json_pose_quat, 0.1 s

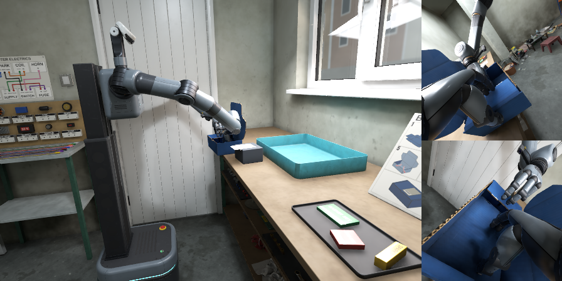R 605 -16 818, 8 2 -100, -3 100 2, 84, tips 16 -5 123, 28 95 125, 6 96 124, -13 40 67. L 571 117 872, 0 -30 -95, -4 95 -30, 54, tips 16 -11 124, 27 -82 125, 6 -81 124, -13 -40 67. Base. Camera 275 -1329 1192, 16 96 -23, 98 -18 -6
{"right": {"position": [0.605, -0.016, 0.818], "rotation": [0.041, -0.012, 0.999, 0.011], "gripper": 0.084, "thumb": [0.016, -0.005, 0.123], "index": [0.028, 0.095, 0.125], "middle": [0.006, 0.096, 0.124], "ring": [-0.013, 0.040, 0.067]}, "left": {"position": [0.571, 0.117, 0.872], "rotation": [0.002, 0.019, -0.988, 0.153], "gripper": 0.054, "thumb": [0.016, -0.011, 0.124], "index": [0.027, -0.082, 0.125], "middle": [0.006, -0.081, 0.124], "ring": [-0.013, -0.040, 0.067]}, "base": [0.000, 0.000, 0.000]}

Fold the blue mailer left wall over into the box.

{"right": {"position": [0.602, -0.017, 0.801], "rotation": [0.038, -0.019, 0.999, 0.015], "gripper": 0.069, "thumb": [0.016, 0.002, 0.124], "ring": [-0.013, 0.040, 0.066]}, "left": {"position": [0.574, 0.108, 0.861], "rotation": [0.005, 0.021, -0.987, 0.160], "gripper": 0.048, "thumb": [0.017, -0.018, 0.123], "index": [0.027, -0.078, 0.125], "middle": [0.006, -0.078, 0.124]}, "base": [0.000, 0.000, 0.001]}
